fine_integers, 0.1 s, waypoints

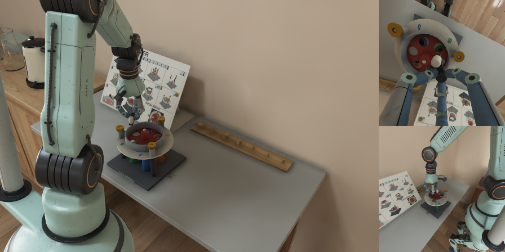R 328 165 199, 0 0 -100, 13 99 0, 18, tips 0 -17 146, 14 8 146, -15 9 147. Base. Camera -310 -558 847, 64 48 -59, 61 -79 1
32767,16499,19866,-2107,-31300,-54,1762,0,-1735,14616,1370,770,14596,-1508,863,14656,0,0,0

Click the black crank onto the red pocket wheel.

32745,14545,20401,4054,-31077,-34,339,0,-71,13747,-619,-323,13331,674,-425,13279,-56,-9,-2
